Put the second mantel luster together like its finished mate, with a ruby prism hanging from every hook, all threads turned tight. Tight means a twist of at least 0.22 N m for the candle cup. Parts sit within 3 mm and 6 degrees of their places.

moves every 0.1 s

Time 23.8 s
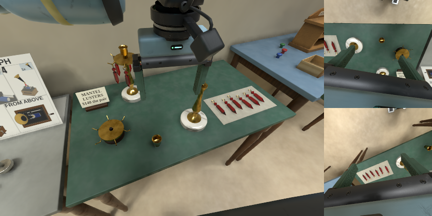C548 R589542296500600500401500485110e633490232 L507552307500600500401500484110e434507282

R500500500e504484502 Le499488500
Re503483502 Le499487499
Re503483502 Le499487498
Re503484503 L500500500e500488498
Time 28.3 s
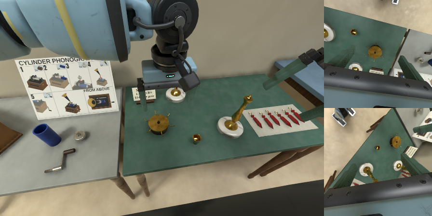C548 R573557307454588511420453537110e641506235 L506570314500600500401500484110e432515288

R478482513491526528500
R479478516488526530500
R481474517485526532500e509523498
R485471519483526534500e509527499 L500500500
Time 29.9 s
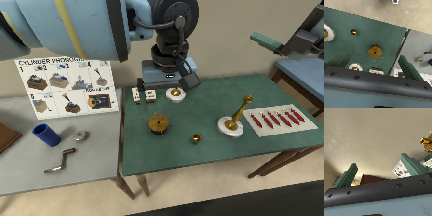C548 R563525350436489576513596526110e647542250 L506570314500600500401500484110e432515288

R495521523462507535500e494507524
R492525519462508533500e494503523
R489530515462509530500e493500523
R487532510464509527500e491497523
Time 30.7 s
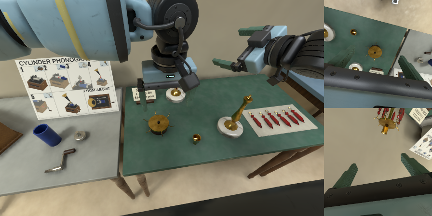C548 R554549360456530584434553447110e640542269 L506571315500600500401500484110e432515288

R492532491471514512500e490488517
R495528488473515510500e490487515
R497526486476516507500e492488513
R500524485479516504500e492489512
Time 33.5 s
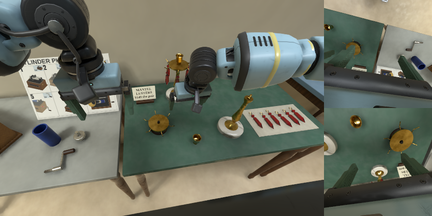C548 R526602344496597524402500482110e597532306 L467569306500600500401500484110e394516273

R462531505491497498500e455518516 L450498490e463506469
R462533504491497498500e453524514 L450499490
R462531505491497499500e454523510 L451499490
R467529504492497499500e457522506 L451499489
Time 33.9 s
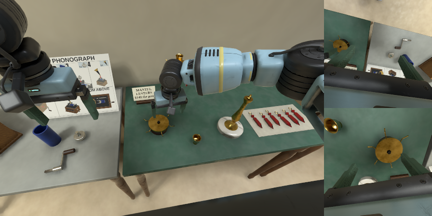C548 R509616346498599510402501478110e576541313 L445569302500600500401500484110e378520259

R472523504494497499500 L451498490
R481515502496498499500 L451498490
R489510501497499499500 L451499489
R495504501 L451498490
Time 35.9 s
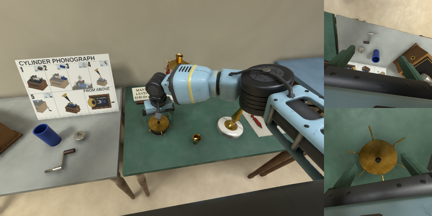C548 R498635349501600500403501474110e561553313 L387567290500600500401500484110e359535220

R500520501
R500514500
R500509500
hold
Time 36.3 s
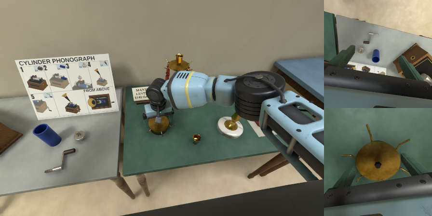C548 R499641349501600500403501474110e560558312 L387567290500600500401500484110e359535221

hold
R500500500500500500482
hold
hold
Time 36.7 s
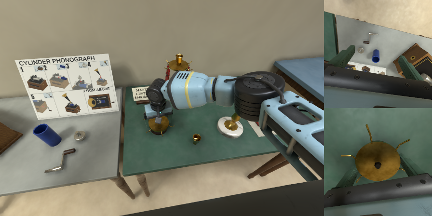C548 R499641349501600500403501474099e560558312 L387567290500600500401500484110e359535221

hold
hold
R500500500500500500492
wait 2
R500496500e501494501
R500492500 Le501497499
R501483500
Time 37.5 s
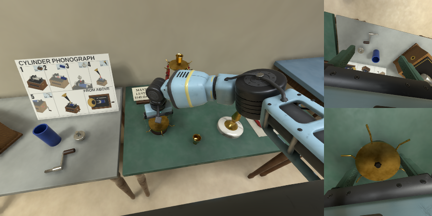C548 R499639349501600500403501474099e560556312 L387567290500600500401500484110e359535220

R504476500
R513472500
R522468502499501500500
R531466503499502500500
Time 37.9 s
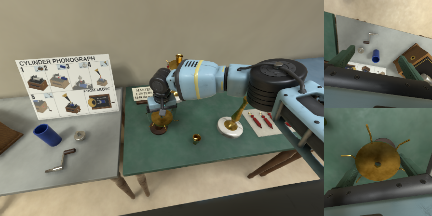C548 R504628350501600500403501475099e567549313 L387568290500600500401500484110e359535220

R537465504500502500500e537477499
R540465504e539476496
R540466503500501500500e537478493
R540465504500502500500
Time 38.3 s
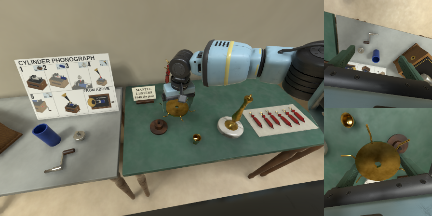C548 R519614351501600500403501477099e584539311 L387567289500600500401500484110e359534220

R541467504499502500500
R543472504499502500500
R544473505500502500500
R546475505500502500500e533488483
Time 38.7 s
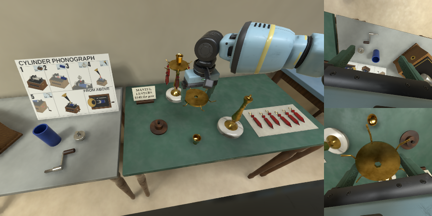C548 R540599353500600500402500480099e600533305 L387567289500600500401500484110e359535220

R547478504e530489483
R548480504500502500500e528493483
R548482505e526496483
R543485505500501500500e521496485
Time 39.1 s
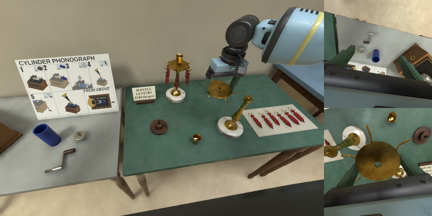C548 R558591355499600500402499482099e612530298 L387567289500600500401500484110e359535220

R537487504500501500500
R526490502
R515493502500501500500
R506497501
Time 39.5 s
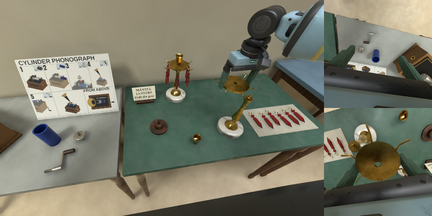C548 R573586356499600500401499484099e618529293 L387567289500600500401500484110e359535220

hold
hold
R503500498
R506501496
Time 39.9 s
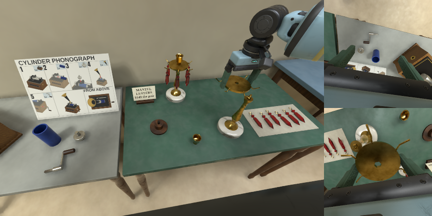C548 R574586356499600499401499484099e619529293 L387567289500600500401500484110e359535220

R512502494500499499500
R517504491
R522505488501499499500
R525506486
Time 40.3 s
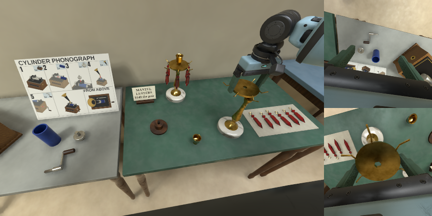C548 R582588351501600500402501482099e624531288 L387567289500600500401500484110e359535220

R521507488500499499500
R515509492
R507510496
R503510498
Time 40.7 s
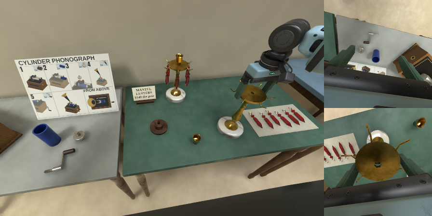C548 R588592348501600500402501482099e629533284 L387567289500600500401500484110e359535220

R501509499
R500508500
R499507500
R500505500
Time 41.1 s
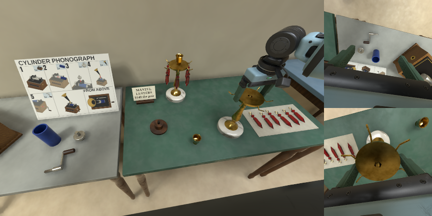C548 R588596348502600500402502482099e629535284 L387567289500600500401500484110e359535220

R500503500
R500502500
hold
hold
R500501500500500500511
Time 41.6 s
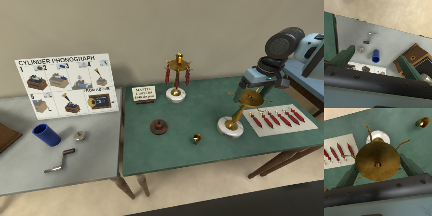C548 R588596348501600500402501482099e629535284 L387567289500600500401500484110e359535220

hold
hold
hold
R500497500
R500493500e500494499
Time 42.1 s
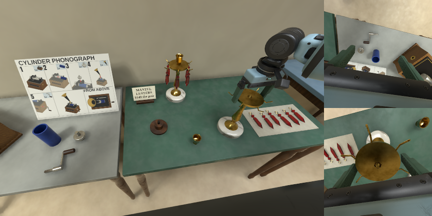C548 R588596348502600500402502482110e629535284 L387567289500600500401500484110e359535220

R499485500
R498476499
R494475493500500500491
R485480485
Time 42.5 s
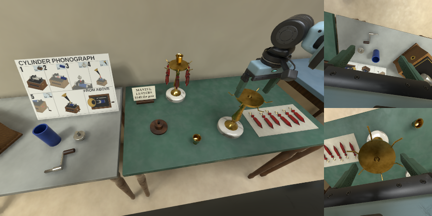C548 R587588347501600500402501482101e629532283 L387567289500600500401500484110e359535220

R475487477500500500487
R467494469
R463500465500500500486e499496501
R462503466e496495505
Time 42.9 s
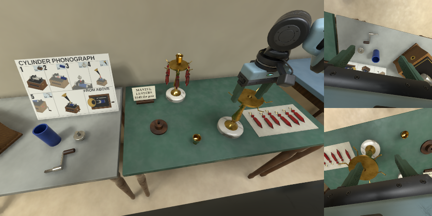C548 R573584335502600501402502482074e630530282 L387567289500600500401500484110e359535220

R464508470499501501486e493496508
R466514475e490499511
R469520482e489502513
R472527487e487504515
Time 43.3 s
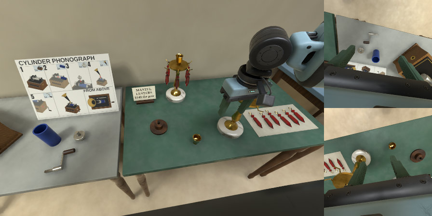C548 R558590324501600500401501483060e625530287 L387567289500600500401500484110e359535220

R475533494500501501500
R478540500
R480545505
R482547508
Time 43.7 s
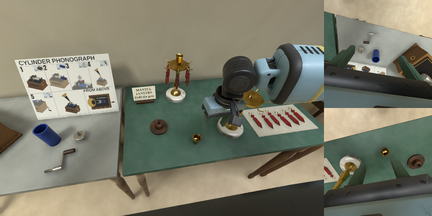C548 R548607323501600500401501484060e618535295 L387567289500600500401500484110e359535220

R483546508500500501500e481519516
R485541507e482517513
R489532505500501501500e487514509
R493520504
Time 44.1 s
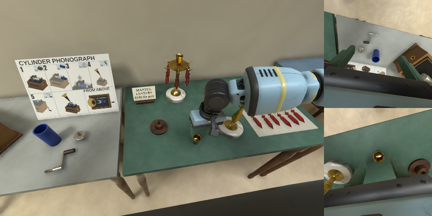C548 R542624326500600500401500484060e610543301 L387567289500600500401500484110e359535220

R496511502
R498503501
hold
hold
hold
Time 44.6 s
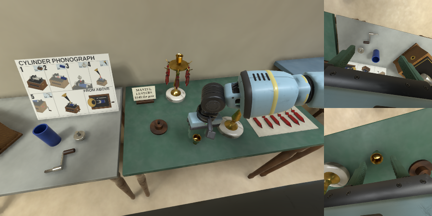C548 R541628326500600500401500484060e608545302 L387567289500600500401500484110e359535220

R501506502
R502512503500500499500
R503518503
R502521503
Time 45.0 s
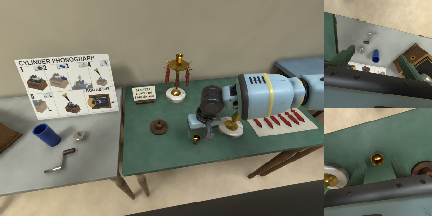C548 R541633327501600500401501485060e607547302 L387567289500600500401500484110e359535220

R501521502
R500518501
R500513500500500500500
R500508500
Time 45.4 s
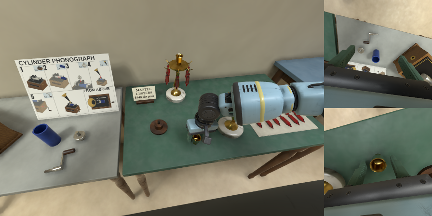C548 R542641328501600500401501484060e606552303 L387567289500600500401500484110e359535220

R500503500
R500501500
R500500500500500500472
R500500500
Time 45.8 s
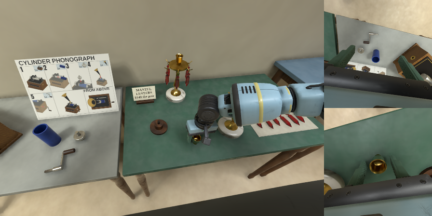C548 R542642328501600500401501484052e606552303 L387567289500600500401500484110e359535220

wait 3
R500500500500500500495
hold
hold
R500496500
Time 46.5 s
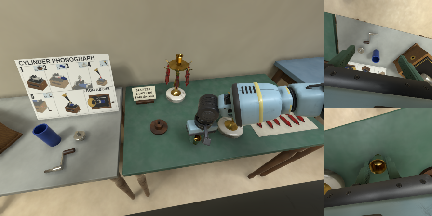C548 R542641328501600500401501484037e606552303 L387567289500600500401500484110e359535220

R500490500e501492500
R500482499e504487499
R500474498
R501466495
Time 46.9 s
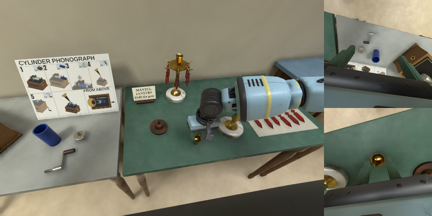C548 R542634327501600500401501484038e607548302 L387567289500600500401500484110e359535220

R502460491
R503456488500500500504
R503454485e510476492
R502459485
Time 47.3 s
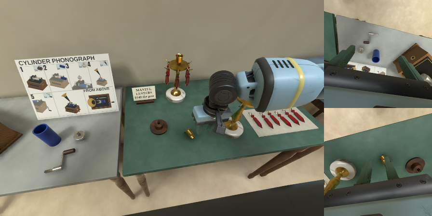C548 R543612322500600501401500485031e613538299 L387567289500600500401500484110e359535220

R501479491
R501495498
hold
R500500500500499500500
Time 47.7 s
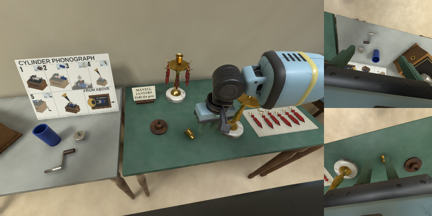C548 R543609320500600500401500484031e614536297 L387567289500600500401500484110e359535220

R498500498501496500500
R497500497502492500509
R494500495502485501500
R491500493503478501516
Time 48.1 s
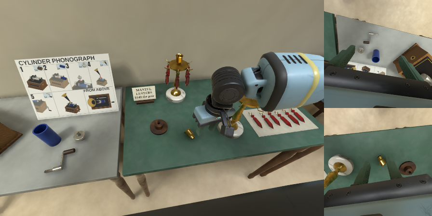C548 R542609319500600502404500472040e614536298 L387567289500600500401500484110e359535220

R489501491505472502500
R488501490505468503508e500499500
R488500491505467504500e500498499
R488500492504467504509
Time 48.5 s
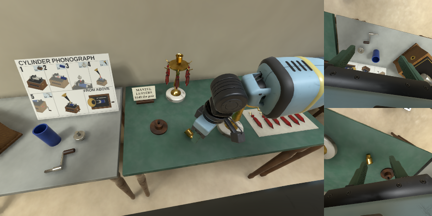C548 R536609315493599508427500432056e614536298 L387567289500600500401500484110e359535220

R489502494504467504500
R490504497503467505500
R492504500502466506500
R494505502502466506500e503504497
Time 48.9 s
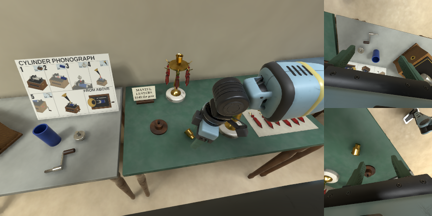C548 R532611314481598505476500403065e616538297 L387567289500600500401500484110e359535220

R495507505501467506500e501504499
R496508508500467506500e501506500
R498509509500466506500
R498508510500466506500
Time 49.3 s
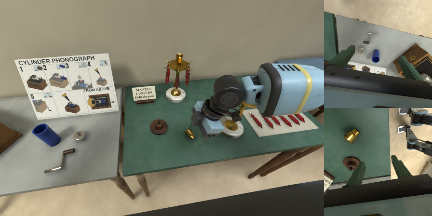C548 R530614317472596492526500403065e616541296 L387567289500600500401500484110e359535220

R499510510499467505500
R500510510498466505500
R500509510497466505500e483509511
R500509510497466504500
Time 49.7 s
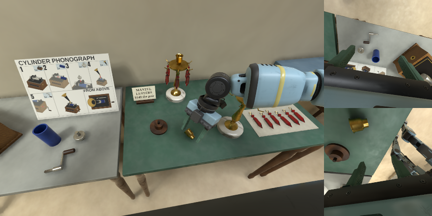C548 R530618321473593476565500424065e611546300 L387567289500600500401500484110e359535220

R501510510497466504500
R502510510496467503500
R503509511496467502500e470508514
R503510511495466502500e467507514
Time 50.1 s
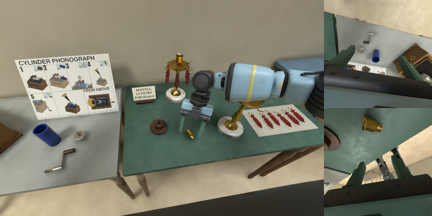C548 R531623326488590457596500472065e600551306 L387567289500600500401500484110e359535220

R504510511495466501500e464508513
R504510511495466500500e463509511
R504509513495466500500e461507510
R504511512495467499500e461507508
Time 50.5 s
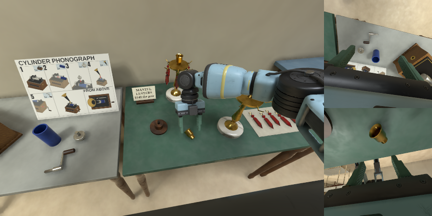C548 R533627331512585449597500523065e583554311 L387567289500600500401500484110e359534220

R504508512496470498500
R503507511497474498500
R503506507498482499500
R502503505499489499500
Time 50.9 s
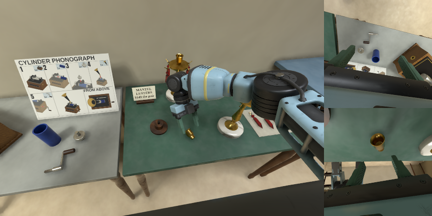C548 R534630335530582452585500553065e571557312 L387567289500600500401500484110e359534220

hold
R500501501500498500500
hold
hold
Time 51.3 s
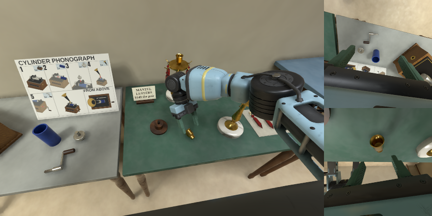C548 R534630335532582453583500556065e569557312 L387567289500600500401500484110e359535220

R501504500
R503509500
R505516499
R506521500500499500500
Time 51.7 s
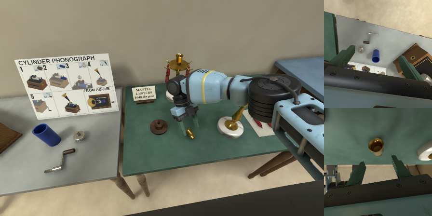C548 R536635335532582453583500556065e569559312 L387567289500600500401500484110e359535220

R504521500
R501518500
R501515500e494506498
R500513500e494504499
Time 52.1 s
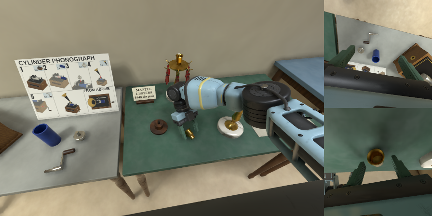C548 R537643335533582453582500557065e567564311 L387567289500600500401500484110e359535220

R500508500
R500506500
hold
hold
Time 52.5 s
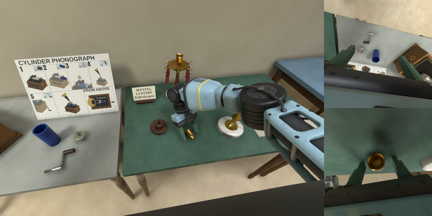C548 R537645335533582453582500557065e566565310 L387567289500600500401500484110e359535220

hold
R500500500500500500461
hold
hold
hold
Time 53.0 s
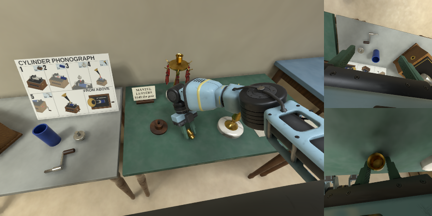C548 R537645335533582453582500557037e566565310 L387567289500600500401500484110e359535220

hold
hold
R500500500500500500494
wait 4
R500496500
R500491500
R500483500501500501500
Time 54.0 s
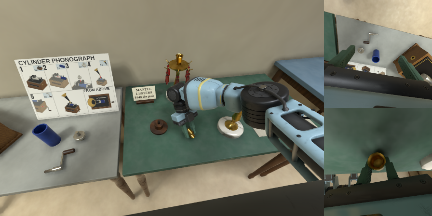C548 R537643335533582453582500557031e567564311 L387567289500600500401500484110e359534220

R500478499502500501500
R500482497505500504500
R500489496509500507500
R500496495514499510500
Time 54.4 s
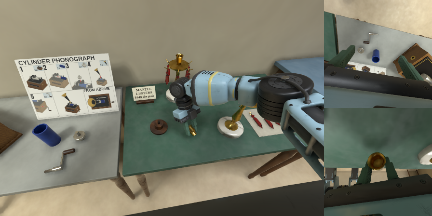C548 R537636334528587460582500557031e577557311 L387567289500600500401500484110e359534220

R499500493516499512500e540486494
R498501493517499513500
R498501493517498513500
R499501493517498513500
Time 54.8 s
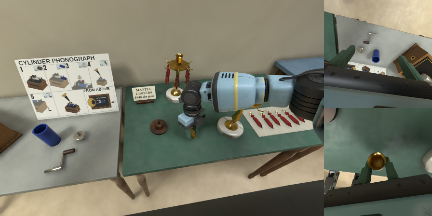C548 R536636332511598485580500559031e594553308 L387567289500600500401500484110e359535220

R499500493517499513500
R498500493516499513500
R498500493516499513500
R498499493517499513500
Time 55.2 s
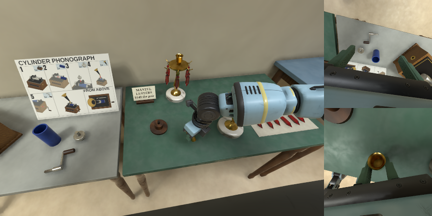C548 R536636329491599511579500561031e609553301 L387567289500600500401500484110e359535220

R498498493517498514500
R498498493516498514500
R498497493516499514500
R499497493517499514500
